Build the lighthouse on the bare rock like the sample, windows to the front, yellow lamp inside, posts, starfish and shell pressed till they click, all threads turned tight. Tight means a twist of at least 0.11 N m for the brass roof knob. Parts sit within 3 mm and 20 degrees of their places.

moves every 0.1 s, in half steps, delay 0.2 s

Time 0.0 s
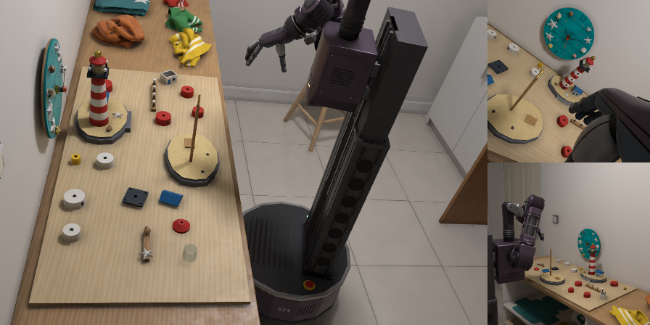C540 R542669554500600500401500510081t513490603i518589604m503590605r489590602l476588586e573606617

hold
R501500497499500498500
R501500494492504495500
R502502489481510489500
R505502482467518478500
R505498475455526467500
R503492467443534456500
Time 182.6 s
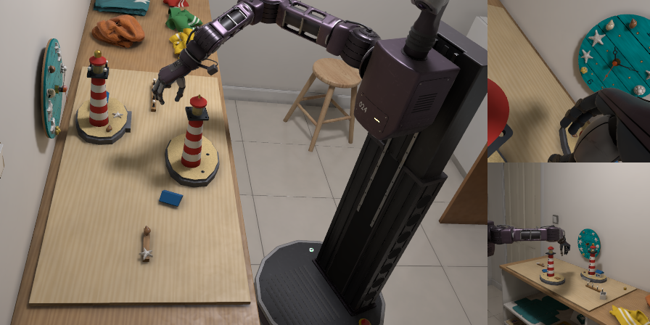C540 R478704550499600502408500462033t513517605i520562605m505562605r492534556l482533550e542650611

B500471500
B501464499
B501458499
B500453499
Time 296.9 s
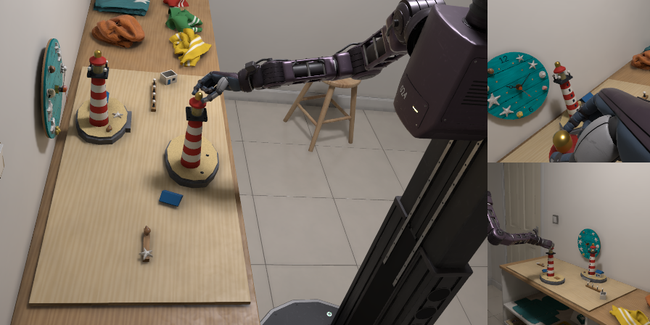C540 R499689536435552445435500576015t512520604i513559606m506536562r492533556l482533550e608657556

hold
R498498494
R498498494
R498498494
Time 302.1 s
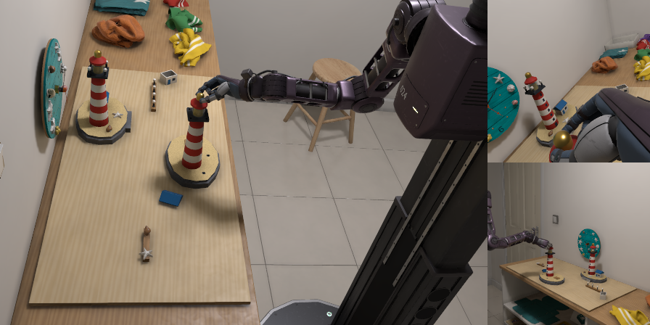C540 R500689535420553471466500594009t513523605i513554606m505536562r492534555l482532550e610671537

Rt502516494i503482493m501500497r500500497l500500498
R501500497500502500500t502518493i503481492
R501498494500514500500t502519493i503481492m500500497l501500498
R503498493500528500500t502518494m500500497r500500498l501500498
R503498493500536500500r500500498e482526431
R502500492502538499500m500500497r500500498l500500498
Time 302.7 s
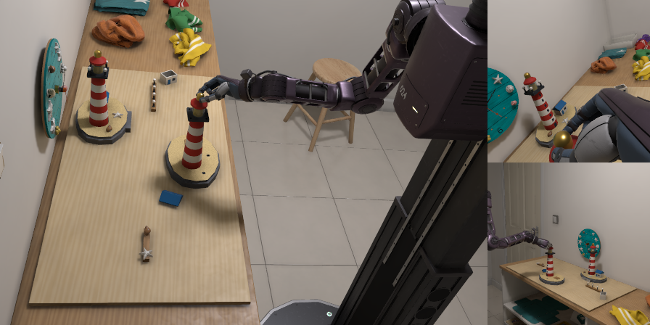C540 R500689535418553476472500596006t512525604i513552605m505536558r492534552l483533547e609673532

R503500493502540499500
R505498492500536500500m500500498r500500498l500500498e472512446
R506498494500524500500e481504474
Rt502513496i503486495m500500499
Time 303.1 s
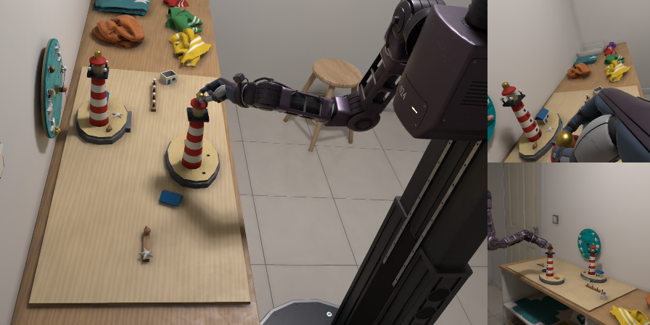C540 R500689535415553497497500600005t512526604i513551605m506536555r492533550l483533545e604677518

R506500498500504500500t501504499i501495499r500500501l500500501
Rt500498500i500501500m500500501
Rt500497500i499503500
R503498498t499495500i499504500
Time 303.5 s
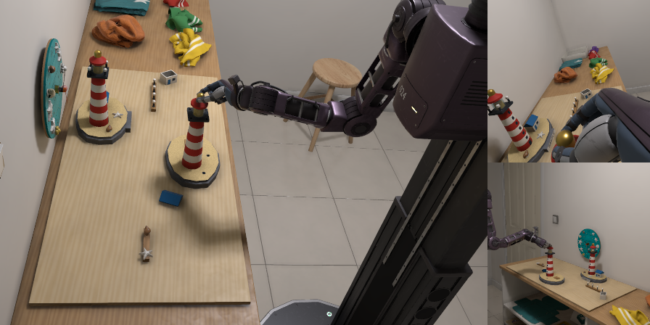C540 R500689535415553504504500600006t513525604i514552605m506536554r492533550l482533545e603677517

hold
Rt500498500
Ri500502499m500500502r500500502l500500501
Ri500502500m500500505l500500502
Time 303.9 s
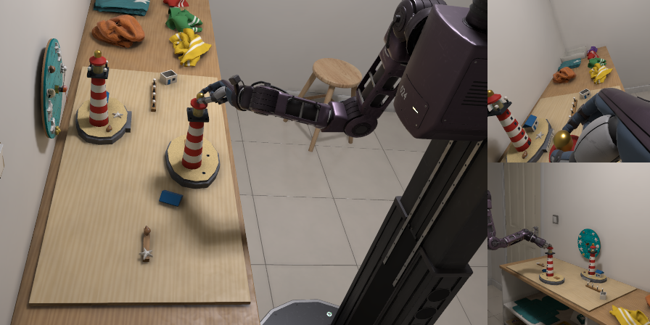C540 R500689535415553504505500600013t512521604i513556606m506536555r492533550l482533545e603677517

Rt500499501i500502500m500500505l500500503
R502498499500498500500m500500504r500500502l500500503
R500498500500486500500
R501500502500472500500m500500502r500500502
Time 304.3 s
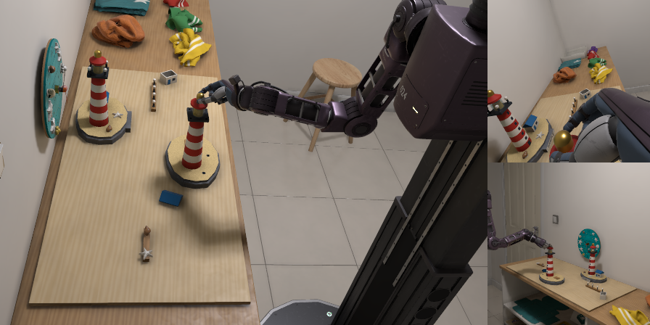C540 R500689535415553503504500600015t512520605i513559605m506536560r492533552l482533548e603677518

R500500504500464500500l500500501
R500500504500462500500r499500501
R499498503501462502500r499501501e522472579
R501498502500462500500
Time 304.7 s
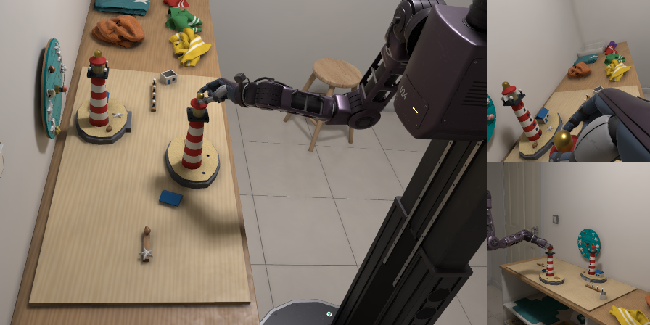C540 R500689535416553488486500599015t512520605i513559605m506536562r492533554l482533550e606675525

R501498502500462500500
R499500503500462500500
R499500503500462500500
R497500502500462500500
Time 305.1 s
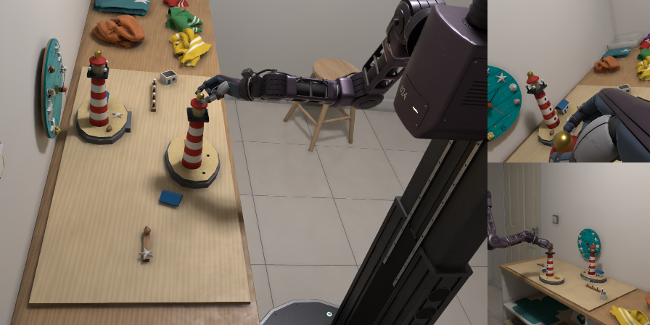C540 R500689535423553465459500591015t512520605i513559605m506536562r491534555l482533550e610667543

R497500502500462500500
R498500501500464500500
R500498500500478500500
hold
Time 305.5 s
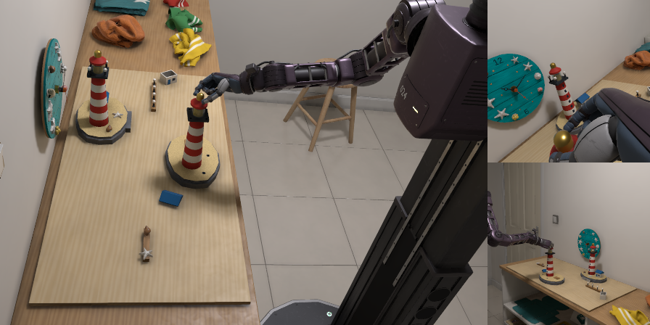C540 R500689535432552448439500579015t512520605i513559605m506536562r491534555l482533550e609660553

hold
hold
R502500499t501507500i500495500
hold
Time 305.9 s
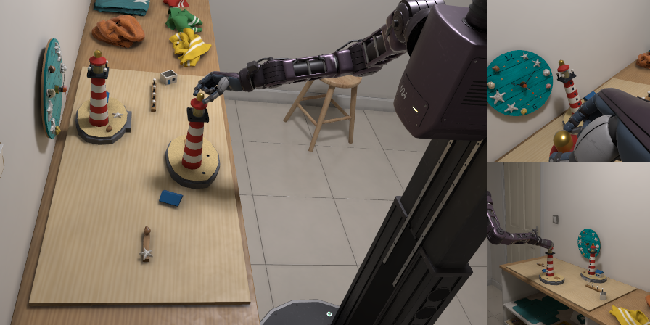C540 R500689535436553444434500575015t512520605i513559605m506536562r491534555l482533550e608655558

Ri500495500
Rt500504499i500497499
R501498497t500511497i501490497m500500498r500500499l500500499
Rt501518494i502484494m500500497r500500498l501500498
Rt502519492i503482493
R502498496500512500500t502520492i503481493m500500497r500500498l501501498
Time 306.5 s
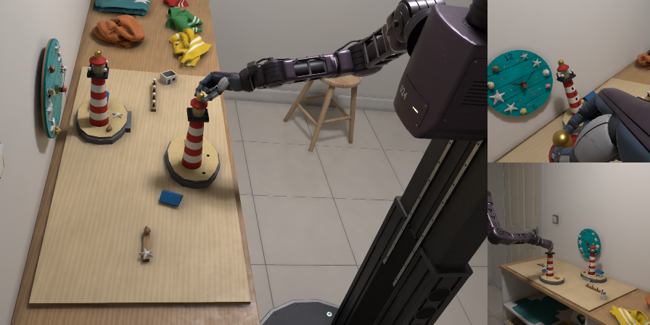C540 R500689535436553444434500575006t513526605i513554605m506536561r491534554l482533549e608656558

R502498496500528500500t502519493r500500498l501500498e511540457
R503498493500536500500m500500497r500500498l500500498
R503498493500538500500r500500498l500500498
R504498495500538500500
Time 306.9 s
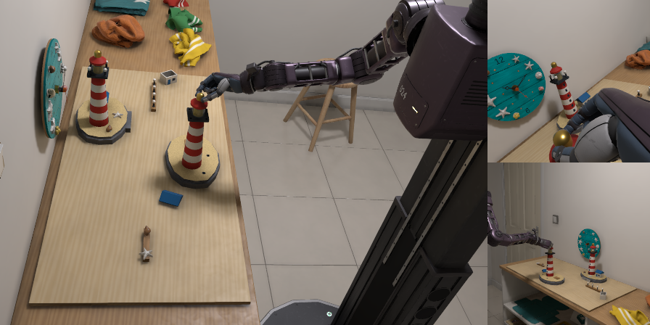C540 R500689535428553454446500584006t512527604i513553605m506536558r492534552l483533547e610662551

R504498495500536500500m500500497r500500498l500500498
R502500496502524499500
Rt503514496i502486496m500500499
Rt502505499i501495499m500500501l500500501
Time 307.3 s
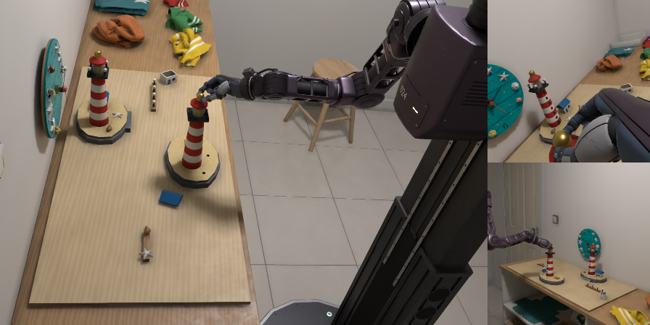C540 R501689535421553470465501594005t511527604i513553605m506536555r492534550l482533545e610669540

Rt500499500i500501500m500500502r500500501
Rt500497500i500503500
Rt500495500i500504500
hold
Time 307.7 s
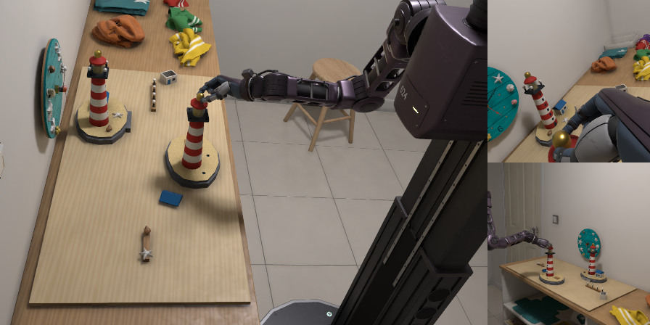C540 R501689535420553472467500594008t511525604i513555606m506536555r492534550l482533545e610670537

hold
Rt501498500m500500503r500500502l500500501
Rm499500505l500500502
Rt502499501i500501500l500500503
Rr500500502
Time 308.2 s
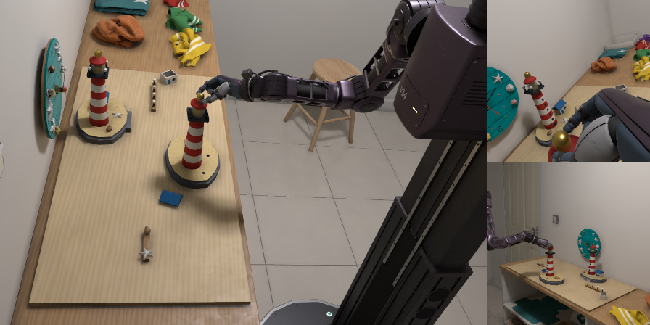C540 R501689535420553472467500594014t511521604i513558606m506536558r492534551l482533546e610670537

Rt501499500m500500502
Rr500500502l501500501
Rr500500502
Rl501500501
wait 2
